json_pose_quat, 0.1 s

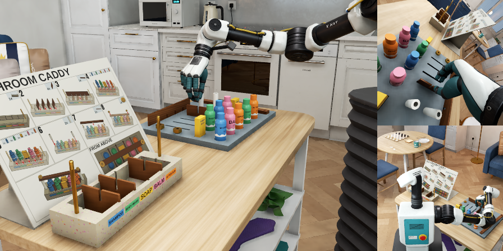R 470 -545 93, 0 0 -100, 72 70 0, 16, tips 15 31 124, 24 62 126, 7 63 125, -10 40 66, -22 39 60. Base. Camera 817 720 429, -23 -92 -32, -97 24 -1
{"arm": {"position": [0.470, -0.545, 0.093], "rotation": [0.001, -0.389, -0.921, -0.001], "gripper": 0.016, "thumb": [0.015, 0.031, 0.124], "index": [0.024, 0.062, 0.126], "middle": [0.007, 0.063, 0.125], "ring": [-0.010, 0.040, 0.066], "little": [-0.022, 0.039, 0.060]}, "base": [0.000, 0.000, 0.000]}

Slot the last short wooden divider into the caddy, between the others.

{"arm": {"position": [0.469, -0.546, 0.085], "rotation": [-0.001, -0.388, -0.922, -0.002], "little": [-0.021, 0.039, 0.060]}, "base": [0.000, 0.000, -0.001]}
